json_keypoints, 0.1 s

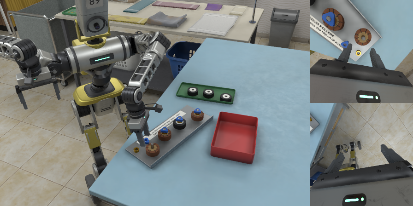R 345 -312 281, 0 0 -100, 0 -100 0, 110. L 533 11 93, 11 12 -99, 75 -66 1, 54. Base. Camera 1339 -310 891, -73 34 -59, 45 89 -5
{"right": {"points": [345.0, -312.3, 401.3, 344.9, -247.2, 281.3, 345.0, -377.2, 281.3]}, "left": {"points": [520.2, -3.3, 211.7, 561.5, -13.6, 93.5, 505.4, 35.3, 93.0]}, "base": [0.0, 0.0, 0.000]}

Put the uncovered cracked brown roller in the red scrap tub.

{"right": {"points": [344.9, -312.3, 401.6, 344.9, -247.3, 281.6, 344.9, -377.3, 281.5]}, "left": {"points": [530.7, 6.1, 190.7, 586.7, -0.6, 74.9, 516.2, 61.0, 75.0]}, "base": [-0.1, -0.1, 0.000]}
